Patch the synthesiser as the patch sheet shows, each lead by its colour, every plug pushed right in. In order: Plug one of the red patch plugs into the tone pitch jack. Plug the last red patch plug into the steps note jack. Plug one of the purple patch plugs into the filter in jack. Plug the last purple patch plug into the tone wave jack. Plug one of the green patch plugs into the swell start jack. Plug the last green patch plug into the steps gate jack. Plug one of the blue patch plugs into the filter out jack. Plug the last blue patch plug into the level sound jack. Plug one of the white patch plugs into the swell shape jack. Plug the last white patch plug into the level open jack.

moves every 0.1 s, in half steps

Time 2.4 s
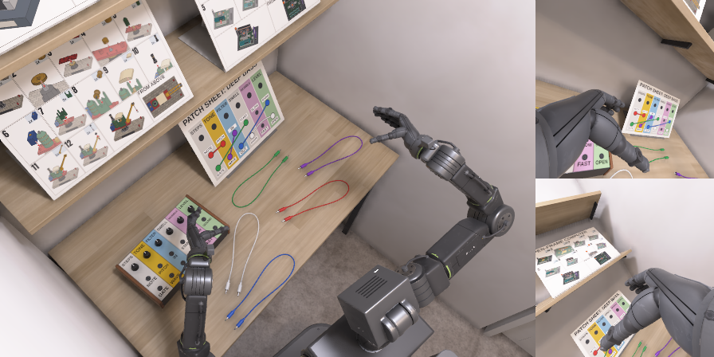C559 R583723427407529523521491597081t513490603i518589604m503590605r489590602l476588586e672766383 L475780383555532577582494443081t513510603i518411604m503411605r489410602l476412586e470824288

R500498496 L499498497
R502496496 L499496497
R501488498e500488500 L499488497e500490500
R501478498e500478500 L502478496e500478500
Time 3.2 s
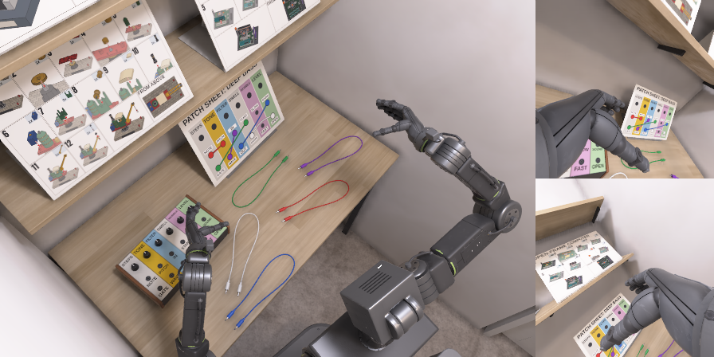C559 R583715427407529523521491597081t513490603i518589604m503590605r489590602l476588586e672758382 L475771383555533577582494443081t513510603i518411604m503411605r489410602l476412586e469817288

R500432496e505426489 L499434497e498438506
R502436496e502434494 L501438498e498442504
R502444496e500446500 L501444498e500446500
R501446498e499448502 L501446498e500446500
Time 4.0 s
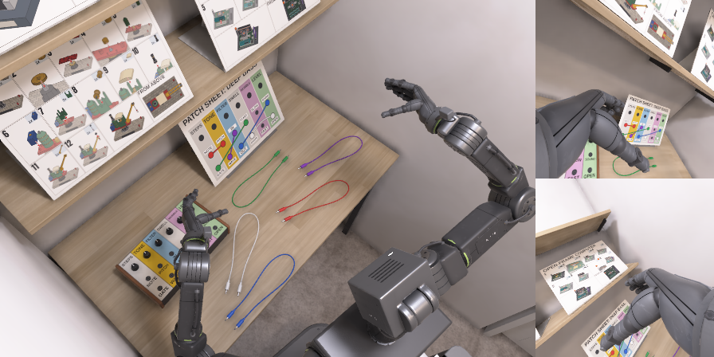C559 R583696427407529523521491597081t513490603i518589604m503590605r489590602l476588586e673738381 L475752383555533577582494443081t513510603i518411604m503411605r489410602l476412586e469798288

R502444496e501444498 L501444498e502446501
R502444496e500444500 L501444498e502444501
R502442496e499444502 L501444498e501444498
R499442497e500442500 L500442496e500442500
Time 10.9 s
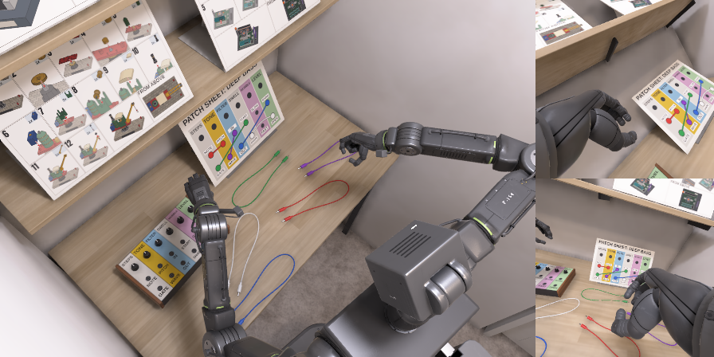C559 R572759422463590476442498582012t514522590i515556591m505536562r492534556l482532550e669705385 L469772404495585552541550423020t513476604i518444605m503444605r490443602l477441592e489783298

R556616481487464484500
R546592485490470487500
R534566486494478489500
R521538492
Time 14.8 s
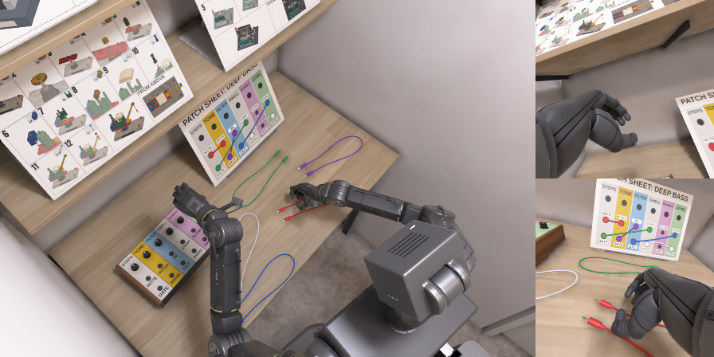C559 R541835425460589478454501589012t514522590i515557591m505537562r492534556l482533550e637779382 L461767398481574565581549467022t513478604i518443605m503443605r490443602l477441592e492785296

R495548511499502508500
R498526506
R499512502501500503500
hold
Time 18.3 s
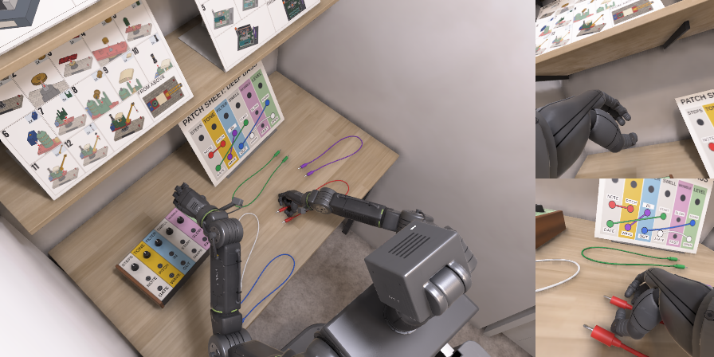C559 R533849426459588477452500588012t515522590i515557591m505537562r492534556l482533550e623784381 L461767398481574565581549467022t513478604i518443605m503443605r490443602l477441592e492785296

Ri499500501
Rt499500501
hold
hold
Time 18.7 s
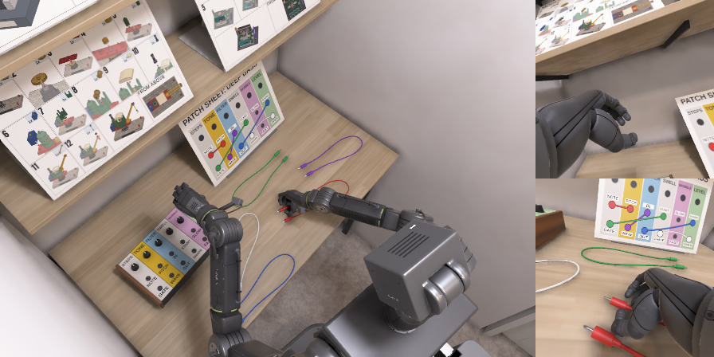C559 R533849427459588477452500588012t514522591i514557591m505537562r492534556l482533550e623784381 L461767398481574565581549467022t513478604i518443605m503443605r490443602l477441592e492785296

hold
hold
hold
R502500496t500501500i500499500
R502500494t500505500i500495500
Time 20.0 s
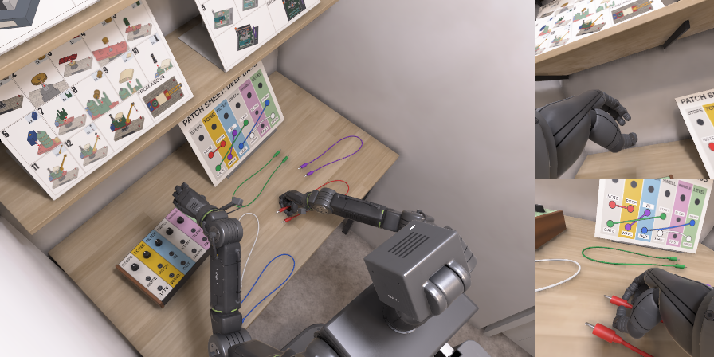C559 R533849426459588477452501588003t515527590i516548592m505537562r492534556l482533550e624785381 L461767398481574565581549467022t513478604i518443605m503443605r490443602l477441592e492785296

Rt502519488i504483487r500500497l501500498
Rt501514493i502488492m500500497l501500498
Rt501511496i501490495m500500497r500500498l501501498
Rt501508497i501492496r500500498
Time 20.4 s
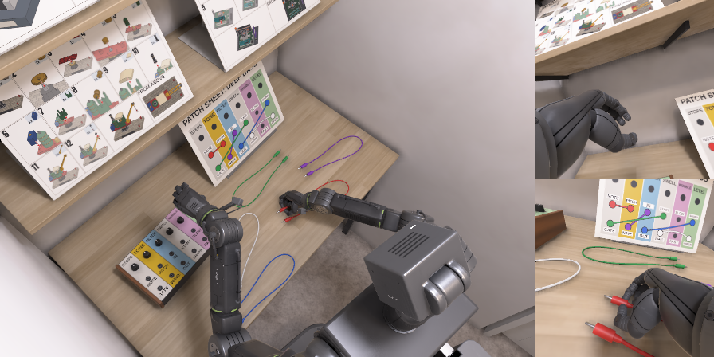C559 R533849426459588477452500588001t515528589i516547591m505537559r492534553l482533548e624785381 L461767398481574565581549467022t513478604i518443605m503443605r490443602l477441592e492785296

Rm500500497r500500498l500500498
Rr500500498l500500498
hold
Rm500500498r500500498l500500498
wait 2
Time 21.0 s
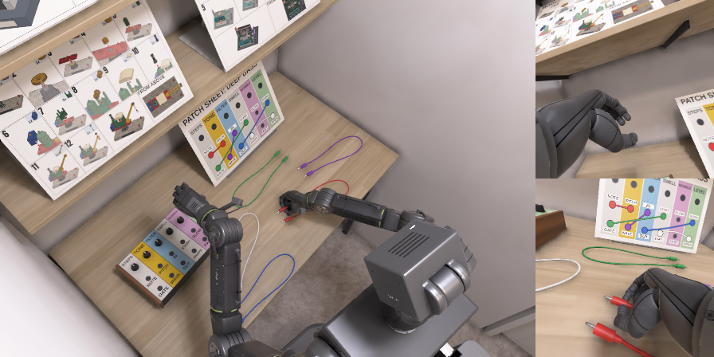C559 R533849426459588477452500588001t514528590i515547591m505537554r492534549l482533544e624785381 L461767398481574565581549467022t513478604i518443605m503443605r490443602l477441592e492785296

R499496497m500501499r500501498l500501499
R499492497
R499480497
R501466498
R501446498
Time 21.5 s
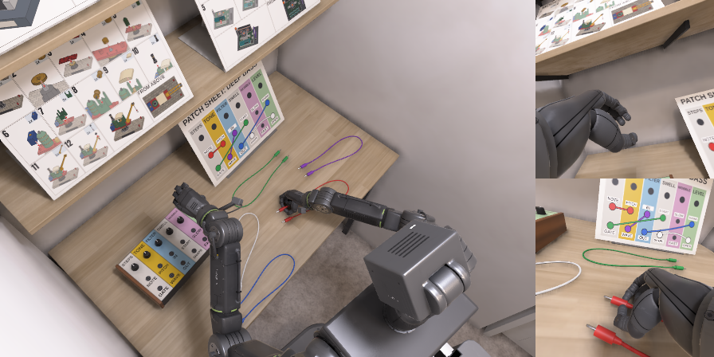C559 R533848426459588477452501588001t514528590i515547591m505538553r492535548l482534543e625784381 L461767398481574565581549467022t513478604i518443605m503443605r490443602l477441592e492785296

R501432498501500503500
R502426496
R502430496501502503500t502511495i502490495m500500499r500501499l500501499
R501444498t502513493i502488493
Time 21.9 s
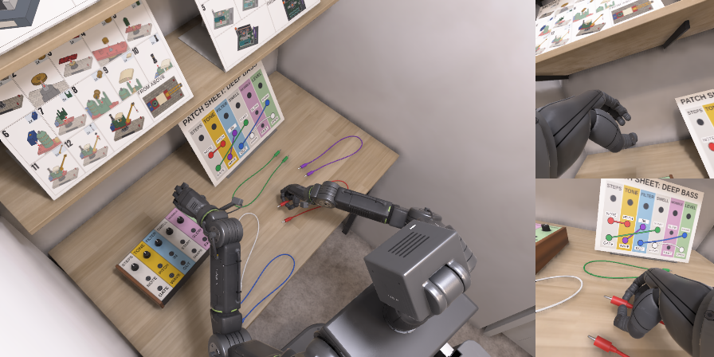C559 R533836426458588478453499588001t515528590i515547591m505538553r492535548l482535543e629782382 L461767398481574565581549467022t513478604i518443605m503443605r490443602l477441592e492785296

R499462497499504502500t503515492i503486492
Rt502510495i502490495r499501499
Rt502509496i501492496
hold
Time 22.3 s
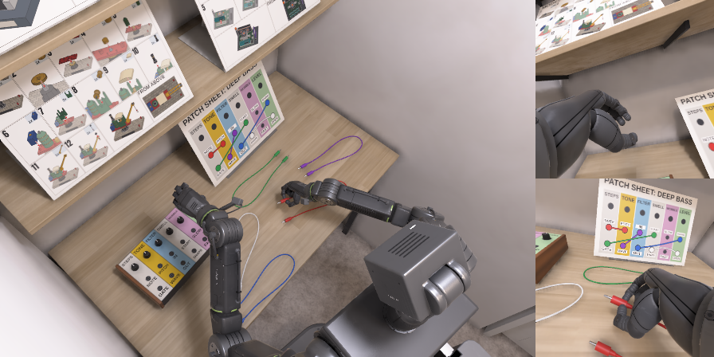C559 R533831426457588478454500589001t515528590i516547592m505538552r491536546l481535542e630782382 L461767398481574565581549467022t513478604i518443605m503443605r490443602l477441592e492785296

hold
hold
Le515506506
Le535512515
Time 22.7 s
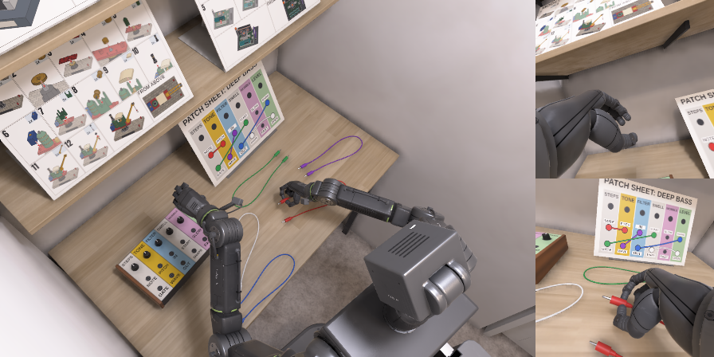C559 R533831426457587478454500589001t515528590i518547592m505538552r491536546l481535542e630782382 L461767398481574565581549467022t513478604i518443605m503443605r490443602l477441592e493786296

Le544516519
hold
hold
R501496498
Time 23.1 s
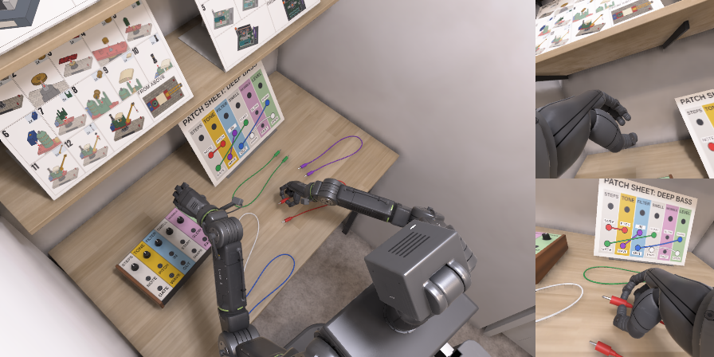C559 R533831426457587478454500589001t515528590i518547592m505538552r491536546l481535542e630782382 L461767398481574565581549467022t513478604i518443605m503443605r490443602l477441592e498788298

Ri499491494
hold
hold
hold
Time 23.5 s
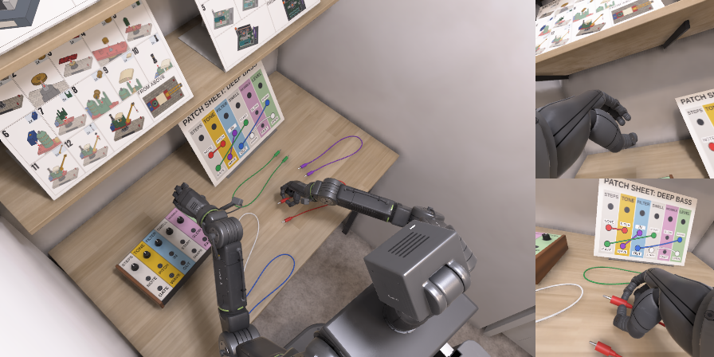C559 R533831426457587478454500589001t515528590i517547592m505538552r491536546l481535542e630782382 L461767398481574565581549467022t513478604i518443605m503443605r490443602l477441592e498788298

B507503506
B518509516
B531516528
B540520536
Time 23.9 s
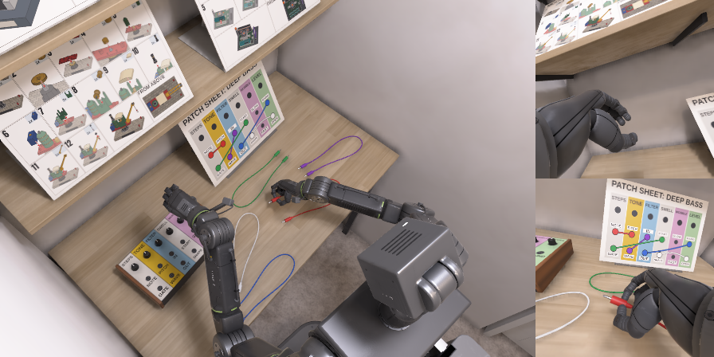C559 R521830427457587476450499587001t515528590i517547591m505538552r491536546l481535542e618782388 L450766395478573564582550471022t513478604i518443605m503443605r490443602l477441592e491788298

B544522539
R496502498501500498500 B542522538
R506496496 B535519532
B524512523
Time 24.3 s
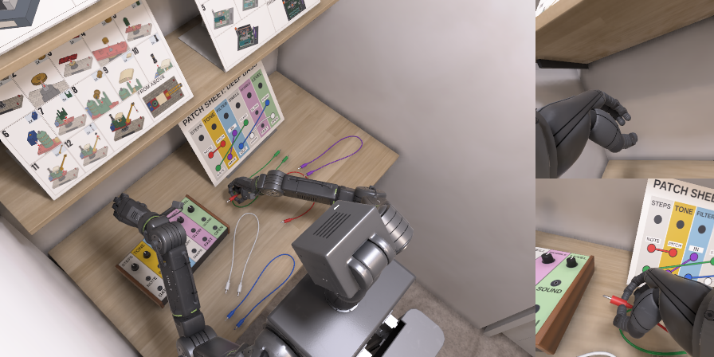C559 R489832428461588472442500581001t515528590i517547591m505538552r491536546l481535542e590782399 L421768390472574561585549479022t513478604i518443605m503443605r490443602l477441592e472788296

B511505511
Rt503509495i500492495
hold
hold
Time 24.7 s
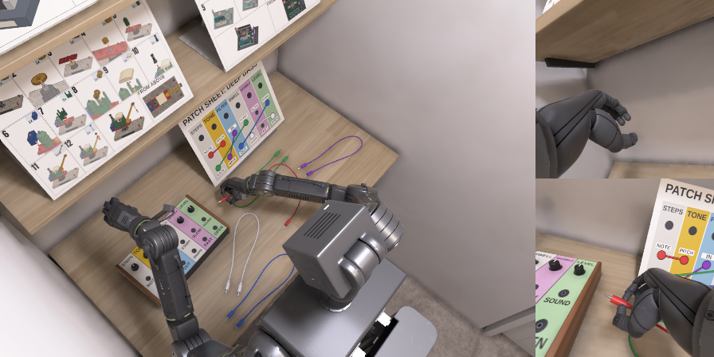C559 R482831426461588471439499580001t517528590i515547591m505538552r491536546l481535542e585782400 L416766386470573561585550482022t513478604i518443605m503443605r490443602l477441592e469788295

hold
hold
hold
hold
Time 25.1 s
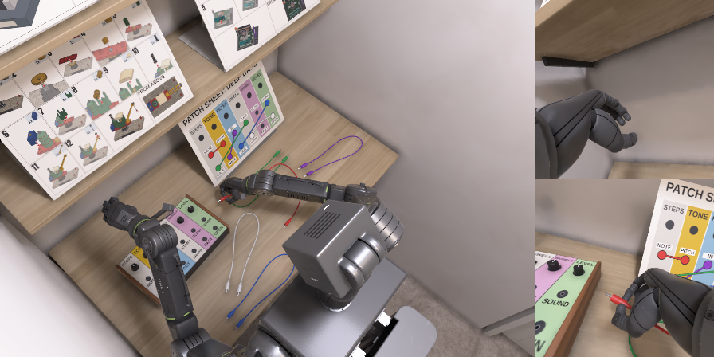C559 R481831427462588471439500580001t517528590i515547591m505538552r491536546l481535542e585782400 L415767387470574561585549482022t513478604i518443605m503443605r490443602l477441592e469788295

hold
hold
Rt500509497
hold
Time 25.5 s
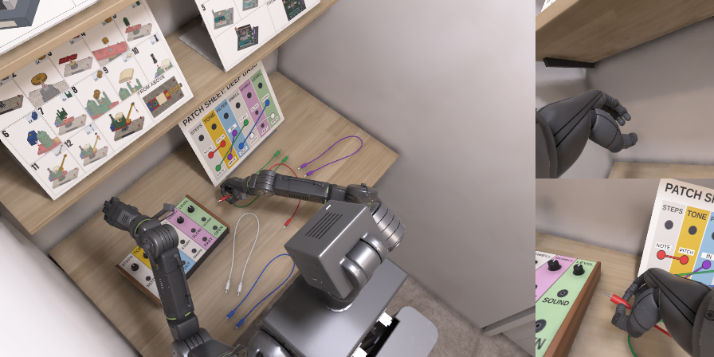C559 R482831427462588471439500580001t517528590i516547591m505538552r491536546l481535542e585782400 L415767386470574561585549482022t513478604i518443605m503443605r490443602l477441592e469788295

hold
hold
hold
R496488489504494495500
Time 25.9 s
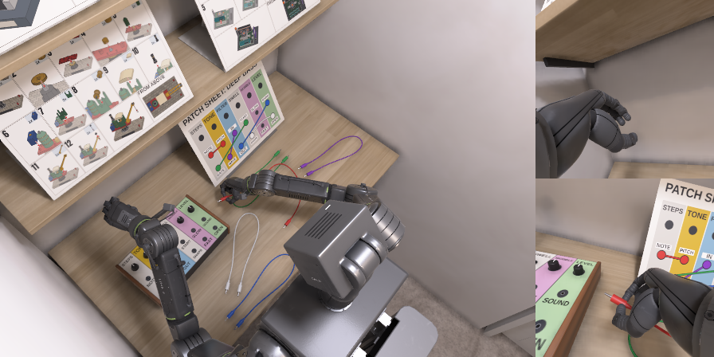C559 R481831426462588471439500580001t517528590i515547591m505538552r491536546l481535542e585782400 L415767386470574561585549482022t513478604i518443605m503443605r490443602l477441592e469788295

R488478482508486491500
R476458466517474481500
R465440450524462475500t500510495i502491495
R456424435532450470500t500512493i502489493
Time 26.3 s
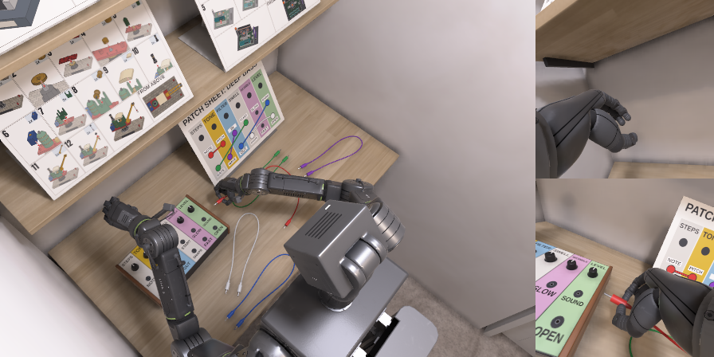C559 R478824421475594475428499569001t516528590i517547592m505538552r491536546l481535542e581780403 L415767386470574561585549482022t513478604i518443605m503443605r490443602l477441592e469788295

R449418426540444467500t500514492i502487492
R447424421546440468500t501516491i501485490
R447436421549438471500t502517490i502483488
R448452419551438476500t503519488i503482486
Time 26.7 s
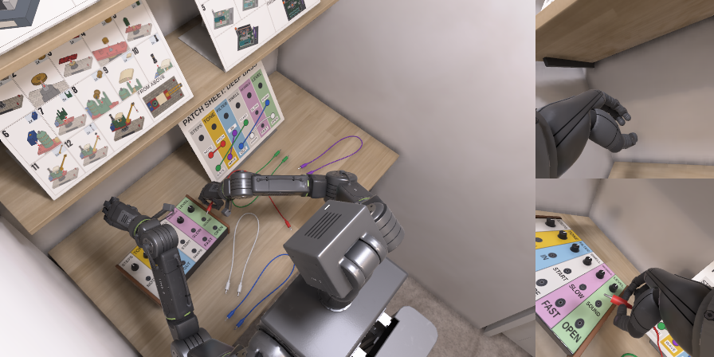C559 R470813409497600497409499541001t515529590i516547591m505538552r491536546l481535542e569776408 L415767386470574561585549482022t513478604i518443605m503443605r490443602l477441592e469788295

R448466419552438481500i503482487
R448478419554438486500t502517490i503484489
R448484419554438491500t501512494i502488493
R449486417556438496500t501508496i502492495
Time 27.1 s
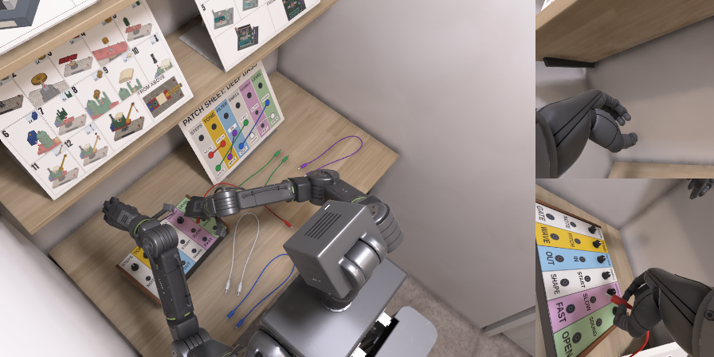C559 R462810399502597523401499511001t515529590i516547592m505538552r491536546l481535542e557774407 L415767386470574561585549482022t513478604i518443605m503443605r490443602l477441592e469788295

R450486418556438500500t501509495i501491494e440486487
R450488418556438507500t501508496i500491495e446488488
R452488419554438510500t502510495i500490494e454490487
R452490419554438517500t502512494i503489494e461494485
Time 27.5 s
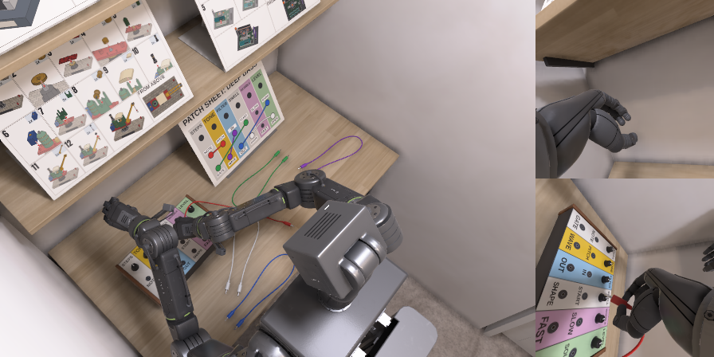C559 R452807385484583554404500471001t516528590i515547591m505538552r491536546l481535542e548772405 L415767386470574561585549482022t513478604i518443605m503443605r490443602l477441592e469788295

R454488419552438520500t502514493i503488492
R454488419550438526500t501516491i503486490
R455490422546440529500t502517490i504484489
R455496426542442533500t502519489i504483487
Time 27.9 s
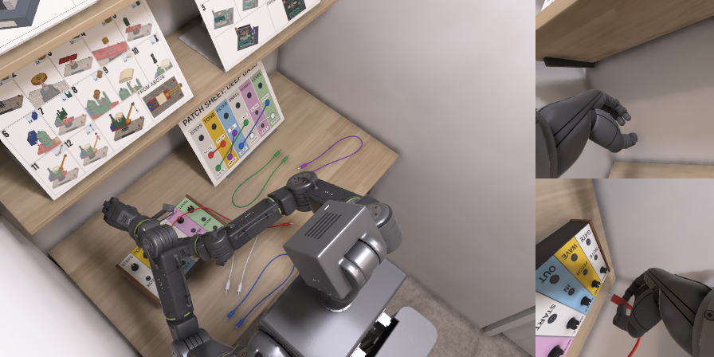C559 R444805374457564564417500444001t516529590i516547591m505538552r491536546l481535542e543772402 L415767386470574561585549482022t513478604i518443605m503443605r490443602l477441592e469788295

R457502434538446534500
R460516450529454530500
R462532471519466521500
R466550492512478514500
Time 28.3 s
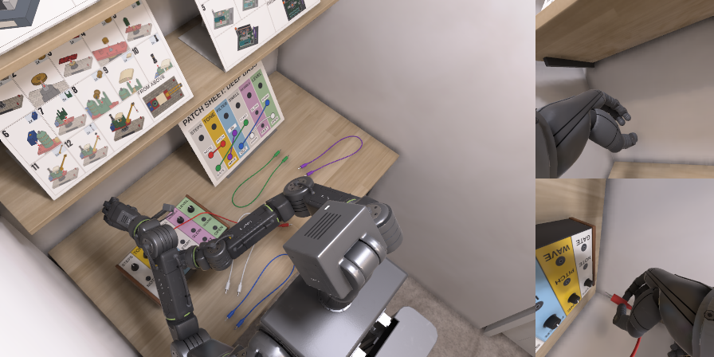C559 R435807365430541558437500423001t516529590i516547591m505538552r491536546l481535542e541774399 L415767386470574561585549482022t513478604i518443605m503443605r490443602l477441592e469788295

R470560509
R477556514
R485546515
R492530509
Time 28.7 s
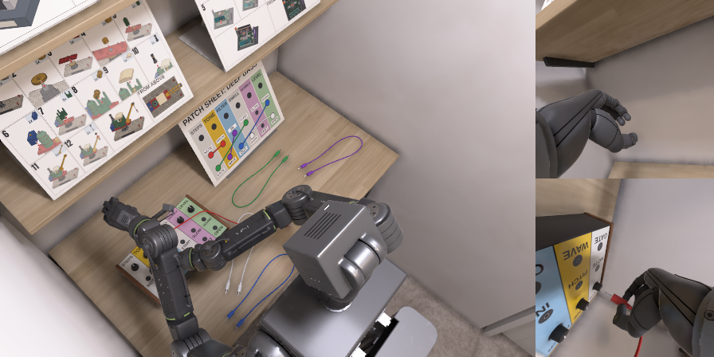C559 R431816366427539556439500421001t516529590i516547591m505538552r491536546l481535542e540777394 L415767386470574561585549482022t513478604i518443605m503443605r490443602l477441592e469788295

R498516506t501517490i504484488
Rt500512494i503488492
Rt500508496i502492495
hold
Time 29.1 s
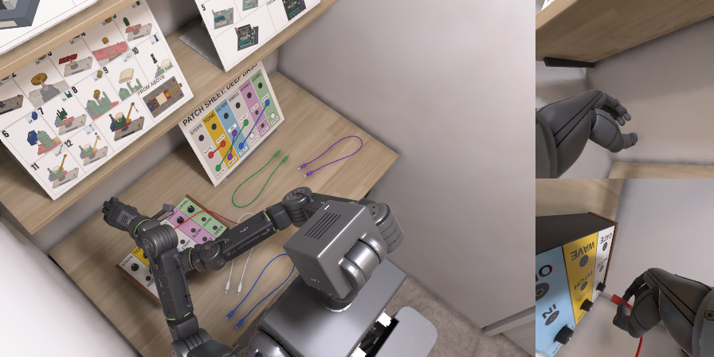C559 R430817367427539556439500421001t516529590i516547592m505538552r491536546l481535542e540778393 L415767386470574561585549482022t513478604i518443605m503443605r490443602l477441592e469788295

Rt500508496
hold
hold
hold
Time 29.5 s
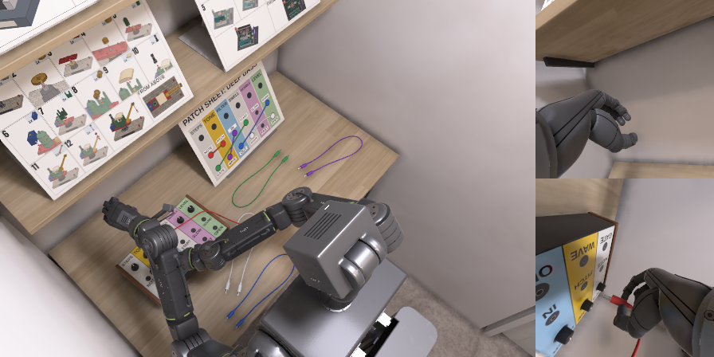C559 R430817367427539556439500421001t515528590i518547592m505538552r491536546l481535542e540778393 L415767386470574561585549482022t513478604i518443605m503443605r490443602l477441592e469788295

hold
R500506500498500504500
R500514500499500508500
R501526503497500512500e516532468
R502532501497500512500
